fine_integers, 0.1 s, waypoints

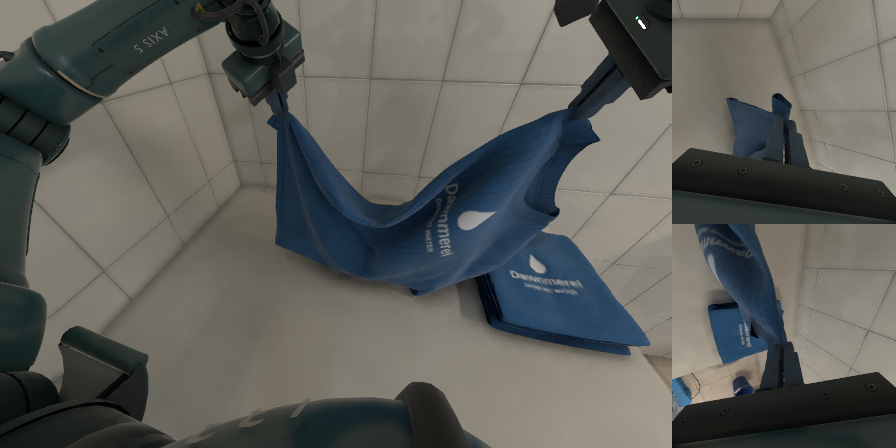R 520 -173 1259, 58 -7 -81, 77 36 52, 3. L 531 271 1221, 59 22 -78, 77 -44 46, 4. Base. Head 18 40. Camera 110 26 1340, 73 24 -64, 31 -95 0
51982,-17284,125927,14693,21036,3912,341,53086,27066,122076,23562,15633,9653,429,0,0,0,3125,6987

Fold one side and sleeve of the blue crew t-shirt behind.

52827,-19079,127910,14855,20602,4293,156,52952,28736,124929,22861,16134,9871,85,41,11,-1,2971,7051
